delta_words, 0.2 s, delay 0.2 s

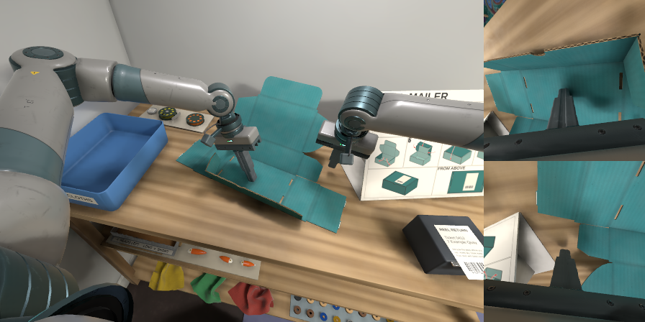R 283 473 473, 16 93 33, -88 -2 47, 0. L 35 511 450, 34 93 -16, -81 38 44, 0. Base. Head 24 44. Camera 526, 1 70 71, 100 -1 0

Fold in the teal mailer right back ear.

R left 3 down 13 away 8 tipnear 8 cw 1 L left 3 down 11 near 4 tipnear 1 tipleft 1 B500500500 E501500
